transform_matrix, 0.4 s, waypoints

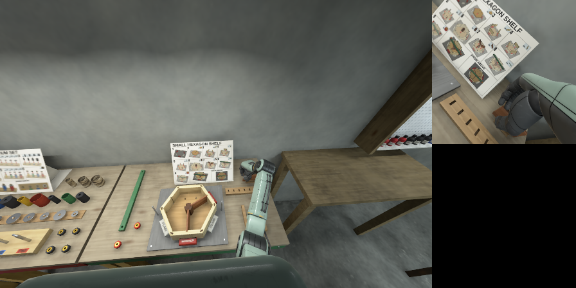R 265 625 117, 2 0 -100, -23 97 -1, 25, tips 20 34 149, 30 78 150, 8 78 150, -13 48 80. Base. Head 86 42. Camera 36 84 902, 5 74 -67, 100 -7 0
matrix: -0.973 -0.230 0.021 0.265 -0.230 0.973 -0.001 0.625 -0.020 -0.006 -1.000 0.117; gripper: 0.025; thumb: 0.020 0.034 0.149; index: 0.030 0.078 0.150; middle: 0.008 0.078 0.150; ring: -0.013 0.048 0.080
base: 0.000 0.000 0.000
head: 1.501 0.733

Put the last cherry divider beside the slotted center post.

matrix: -1.000 -0.015 0.005 0.321 -0.015 1.000 -0.002 0.662 -0.005 -0.002 -1.000 0.104; gripper: 0.022; thumb: 0.020 0.039 0.148; middle: 0.008 0.077 0.150
head: 1.500 0.733
